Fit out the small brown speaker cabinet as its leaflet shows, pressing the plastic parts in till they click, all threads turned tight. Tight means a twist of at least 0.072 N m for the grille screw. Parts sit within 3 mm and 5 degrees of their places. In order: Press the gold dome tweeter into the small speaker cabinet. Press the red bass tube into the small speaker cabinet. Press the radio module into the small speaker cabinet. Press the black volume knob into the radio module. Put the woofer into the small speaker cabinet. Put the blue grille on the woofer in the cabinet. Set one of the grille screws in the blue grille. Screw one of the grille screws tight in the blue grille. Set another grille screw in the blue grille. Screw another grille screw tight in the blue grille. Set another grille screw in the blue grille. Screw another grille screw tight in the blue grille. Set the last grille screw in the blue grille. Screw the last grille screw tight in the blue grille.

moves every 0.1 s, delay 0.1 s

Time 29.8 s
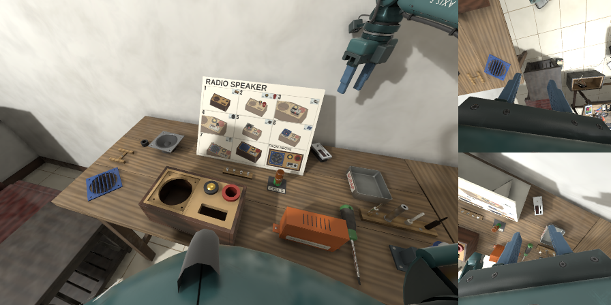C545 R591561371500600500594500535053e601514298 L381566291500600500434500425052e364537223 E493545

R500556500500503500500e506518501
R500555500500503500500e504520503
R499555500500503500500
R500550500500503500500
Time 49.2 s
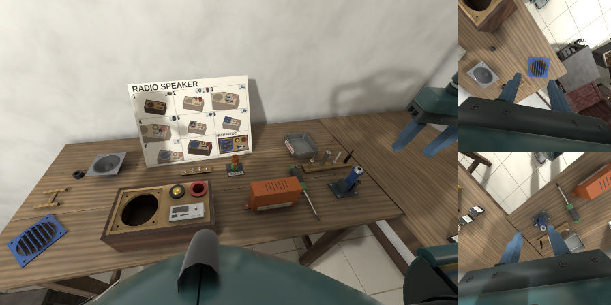C545 R600566315500600501404499527049e632536252 L381567291500600500434500425052e364537223 E493545

hold
E506501
E528501
E561501
E595500
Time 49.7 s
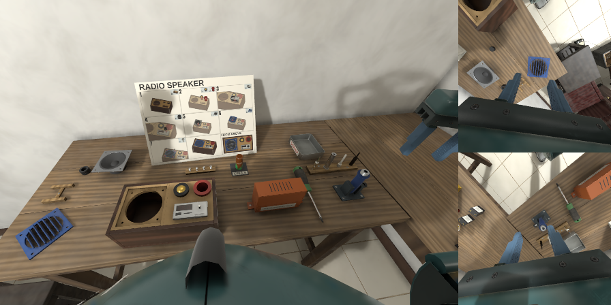C545 R605566309500600501405499532049e633536244 L385566298500600500429500429052e364537231 E497545

E618500
E624500
E613500
E585500
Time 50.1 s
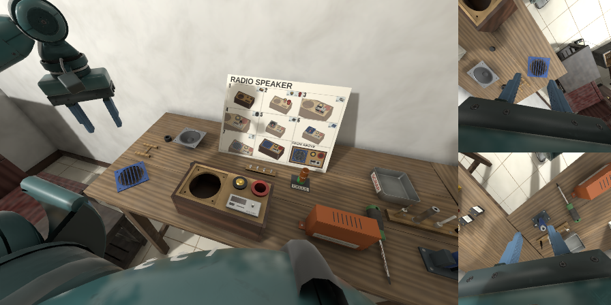C545 R630566251500600501431499572049e626536181 L431566343500600500405500470052e381537293 E524545

hold
hold
hold
hold
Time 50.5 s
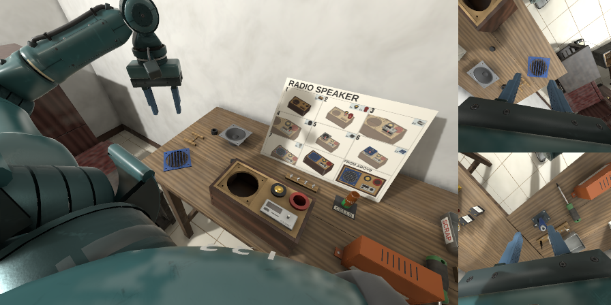C545 R632566221500600501449500586049e612536153 L458566355500600500400500492052e398537318 E537545

hold
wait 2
L510511502500501500483
L521522503500503500500
L530530504500503500500
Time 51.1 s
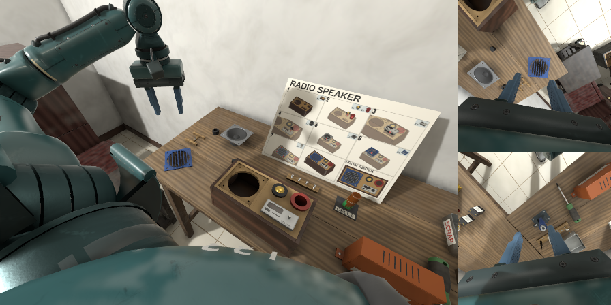C545 R632566221500600501449499586049e612536153 L460568356500600500400500493050e399536319 E537545

L534534505500503500500
L536537506500503500500
L536538506500503499500
L536537506500503499500
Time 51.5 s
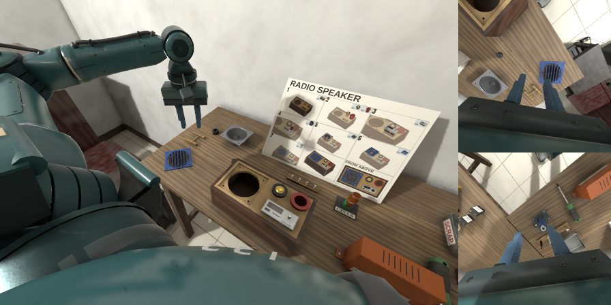C545 R632566221500600501449500586049e612536153 L474582358499600499400499498035e407531326 E537545

L537537505501503499500e534489522
L537537505501503499500
L535536506500503499500
L532534505500503500500e535510518
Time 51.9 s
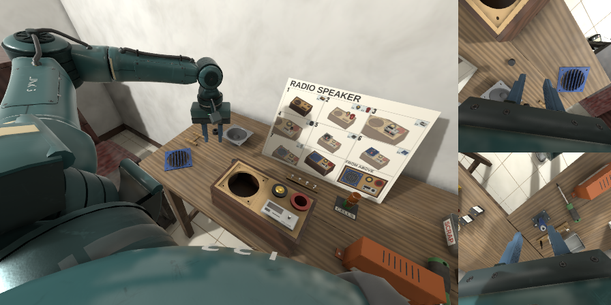C545 R632566221500600501449500586049e612536153 L489598360500600500400500502035e421527335 E537545

L529530504500503500500e530511514
L524526503500503499500
L519523503501503499500
L512519503501503499500
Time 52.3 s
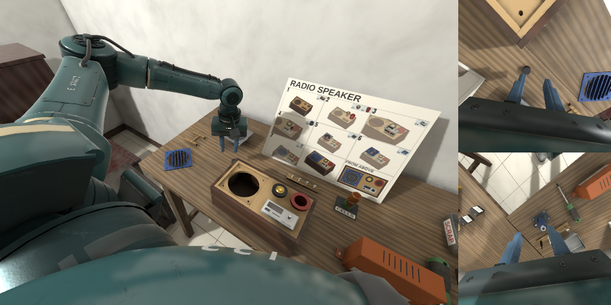C545 R632566221500600501449500586049e611536153 L501611362499600499400499507035e435530341 E537545

L507516502
L503509500500501500500
L501503500500501500500
hold
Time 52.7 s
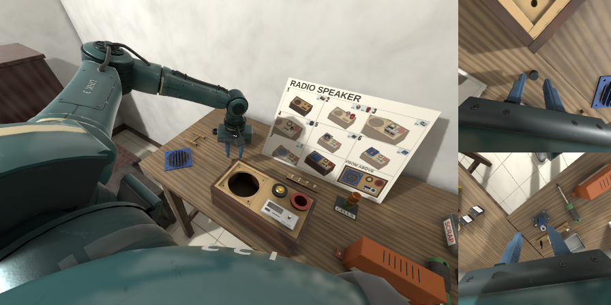C545 R632566221500600501449500586049e612536153 L505618362500600500400500510035e440533343 E537545

hold
L500507503
L500515505
L500519504
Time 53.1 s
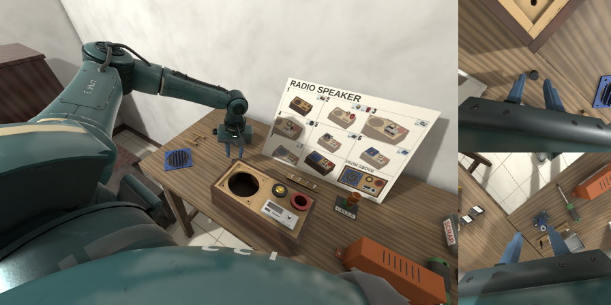C545 R632566221500600501449499586049e612536153 L505619363500600500401500510035e440533343 E537545

L500518501
L500514500
L500510500
L500505500
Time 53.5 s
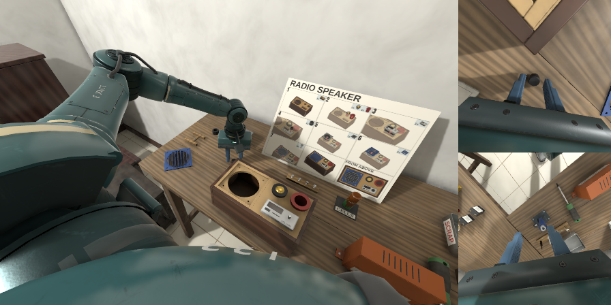C545 R632566221500600501449499586049e612536153 L505626364500600500401500510035e442537344 E537545

hold
hold
L500500500500500500465
hold
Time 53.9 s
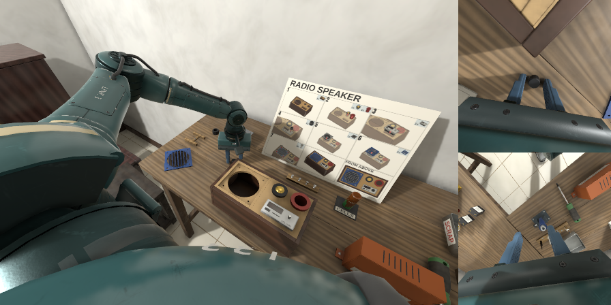C545 R632566221500600501449499586049e612536153 L505628364500600500401500510035e442537344 E537545

hold
hold
hold
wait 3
L500486500e497491499
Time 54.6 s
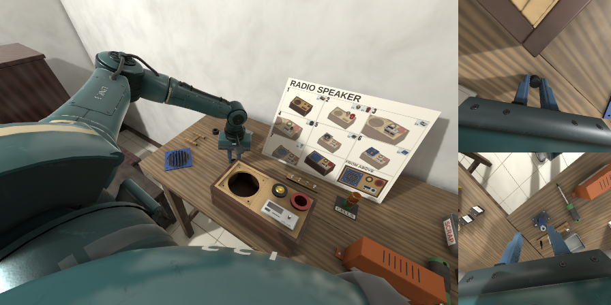C545 R632566221500600501449499586049e612536153 L505628364500600500401500510020e442537344 E537545

L500470500e493485498
L500457500500501500500e491482497
L500451499500502500500e490481496
L503449495500503500500
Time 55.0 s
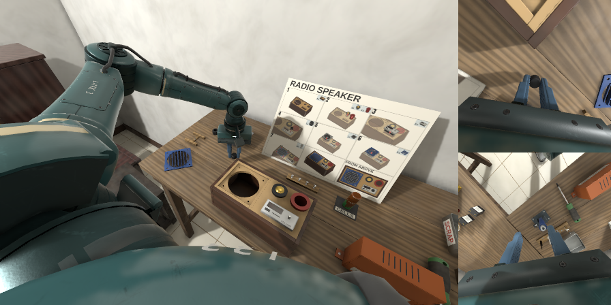C545 R632566221500600501449499586049e612536153 L505617364500600500401500511020e440532343 E537545

L506451488
L512461475500502501500
L518472463500503501500
L521484455499503500500e514487501
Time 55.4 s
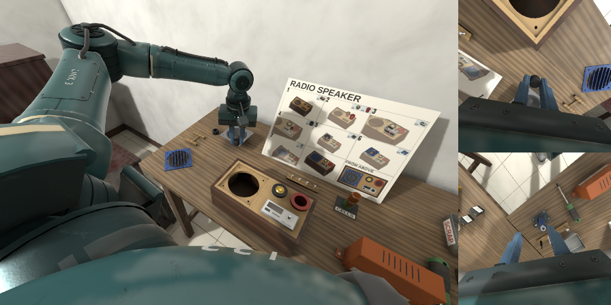C545 R632566221500600501449500586049e612536153 L508597358500600501401500514020e437525341 E537545

L522492453499502500500
L523496452499502500500
L524497451500502500500
L523497451500502499500
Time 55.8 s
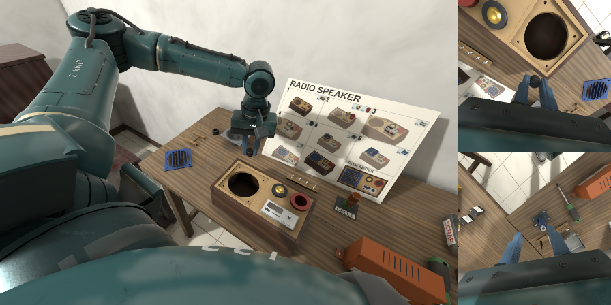C545 R632566221500600501449500586049e612536153 L517592338500600500402499518020e444520342 E537545

L523496452499502499500e533489500
L523496453499503500500
L522496453
L520498456499502500500
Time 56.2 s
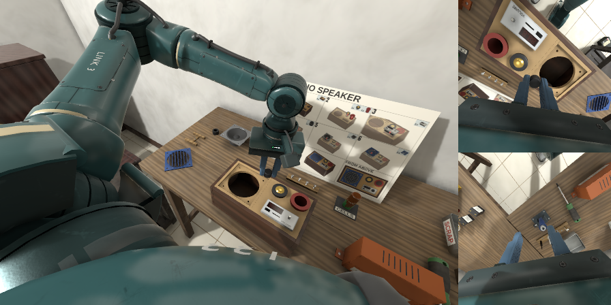C545 R632566221500600501449500586049e612536153 L527591318500600500402500521020e459516342 E537545

L519499460499502500500
L516500467500503499500
L513503473500503499500e527496492
L509508482499502500500
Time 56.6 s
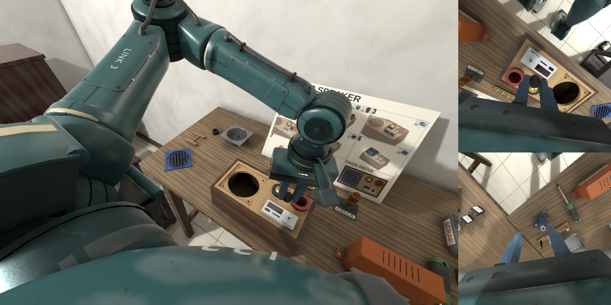C545 R632567221500600501449500586049e611536153 L535590301500600501403500525020e474514340 E537545

L505510490499502500500
L502507496
L500503499
hold
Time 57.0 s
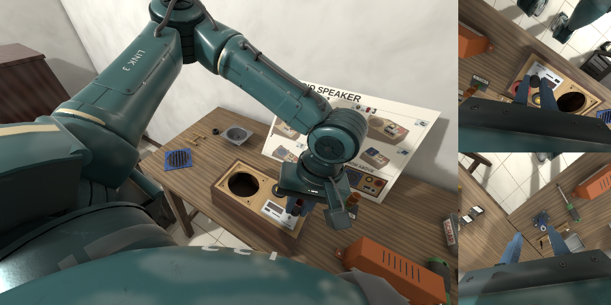C545 R632566221500600501449500586049e612536153 L537593295500600500404500527020e480515338 E537545

hold
hold
L498507500
L496515500501500500500
L496516500
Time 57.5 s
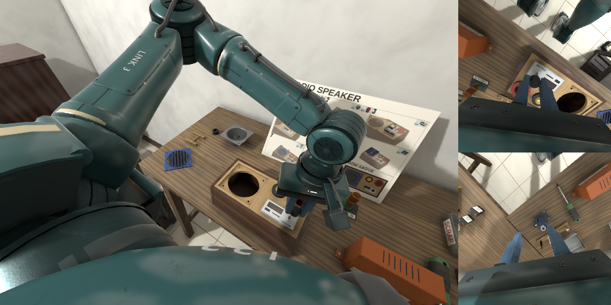C545 R632566221500600501449499586049e612536153 L537594295500600500404500527020e480516338 E537545

L498512500
L499507500
hold
hold
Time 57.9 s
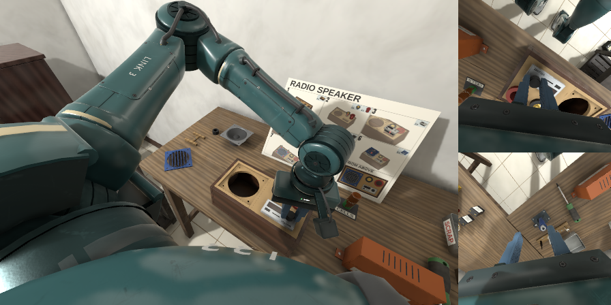C545 R632566221500600501449499586049e612536153 L536600295500600500404500527020e481518339 E537545

L500500500
L500501500
L500504500
L500508500
L500510500
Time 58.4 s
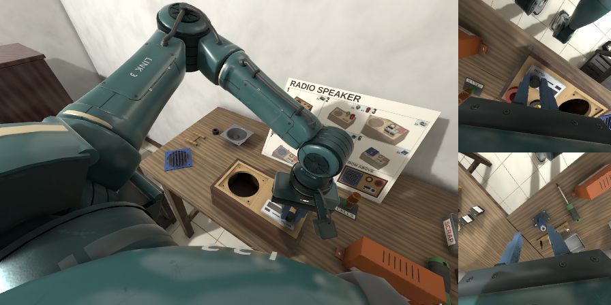C545 R632566221500600501449499586049e612536153 L536600295500600501404500527020e481519339 E537545

L500513500
L500515500
L500516500
L500517500
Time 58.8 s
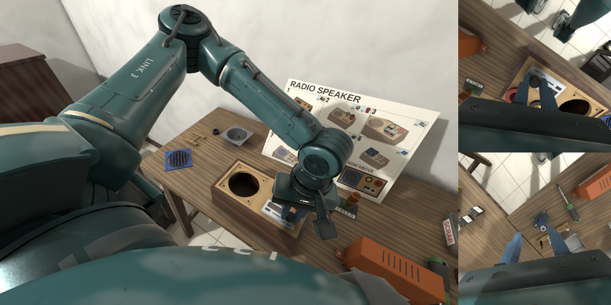C545 R632567221500600501449499586049e612536153 L536601296501600501404500527020e482519339 E537545

hold
hold
hold
L500511500
L500507500
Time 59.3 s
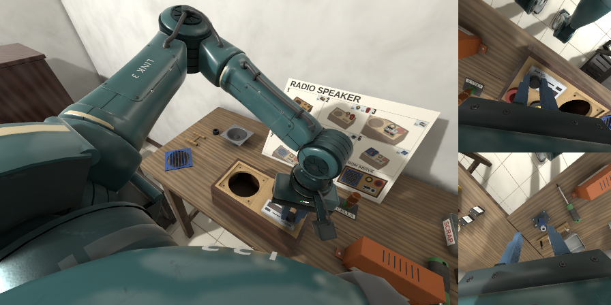C545 R632566221500600501449499586049e612536153 L536601296501600501404500527020e482519339 E537545

L500503500
L500499500
L500498500
hold
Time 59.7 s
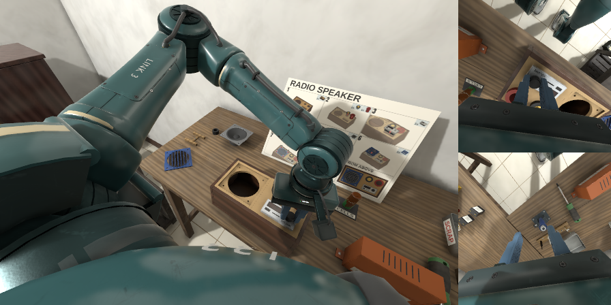C545 R632566221500600501449500586049e612536153 L536601295500600501404500527020e481519339 E537545

hold
hold
L500499500500499501511
hold
hold
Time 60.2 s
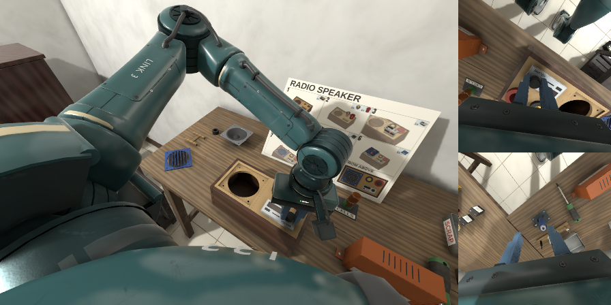C545 R632566221500600501449499586049e612536153 L536601295500600501404500527021e481519339 E537545

L499501500
hold
hold
hold
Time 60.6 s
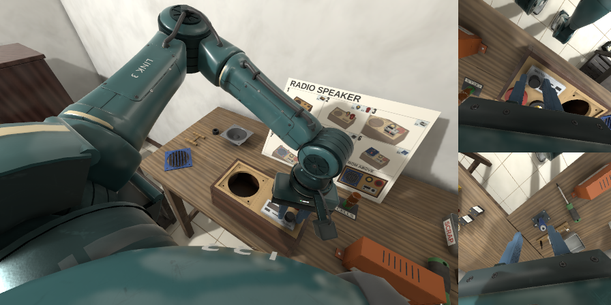C545 R632566221500600501449499586049e612536153 L536601295500600501404500527031e482519339 E537545

L500487502500501500500e495490499
L498475507500501500540e488484499
L494474523500503500540
L490483539500505500540
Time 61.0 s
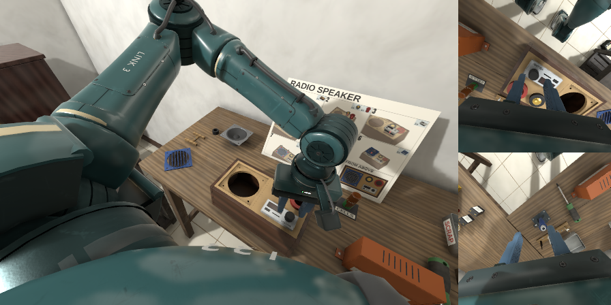C545 R632566221500600501449499586049e611536153 L535594298500600501404500528041e479516339 E537545

L487494549500505500540
L486502551500505500540
L486505551500505500540
L486506552500505500538e470509503
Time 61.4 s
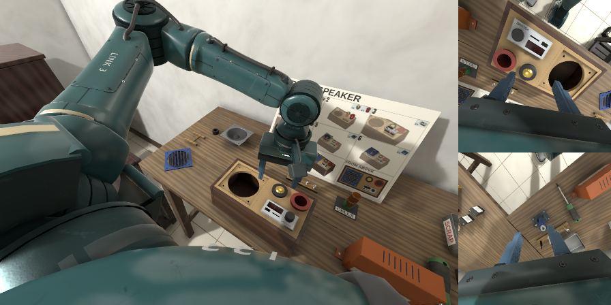C545 R632566221500600501449499586049e612536153 L530592318500600500406500535077e464517342 E537545

L486506552501505500500e476506501
L486506552501506500500e479508501
L486506552501506500500e484507500
L486506552500505500500
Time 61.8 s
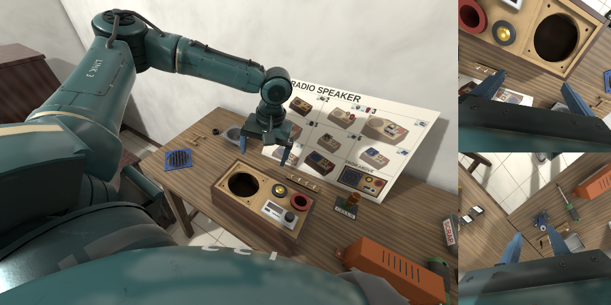C545 R632567221500600501449499586049e612536153 L524595340500600500410500543110e452521343 E537545

L487506551500505500500
L486506551501505500500
L486506552501506500500
L486506551500506501500
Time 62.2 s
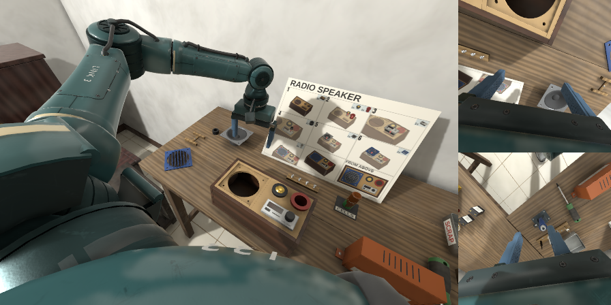C545 R632566221500600501449499586049e612536153 L518597362500600500413500549110e448525343 E537545

L487506552500505501500e509506502
L487506550501505500500e511505502
L488508546501506500500
L489511540501506500500
